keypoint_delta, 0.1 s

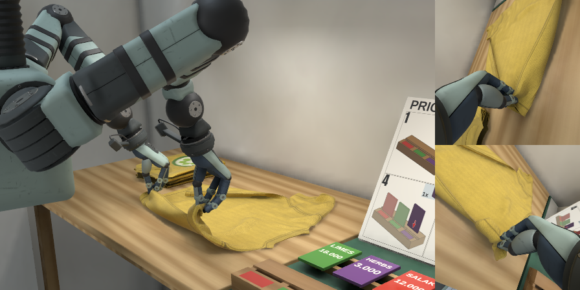R -48 380 1094, -30 94 -15, 83 34 44, 0, tips 13 32 105, 18 42 105, 4 40 106, -10 38 102. L -178 429 1367, -14 99 0, -99 -14 -9, 0, tips 13 -32 105, 19 -44 106, 3 -42 107, -10 -39 102. Base. Camera 465, -1 23 97, 100 5 0

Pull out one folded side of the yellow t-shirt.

R508488511503500494502500496t505538477i496475486m502488493r500500500 L499496501494499496494500498t506459475i496526485m502514492r500499500 B500500500
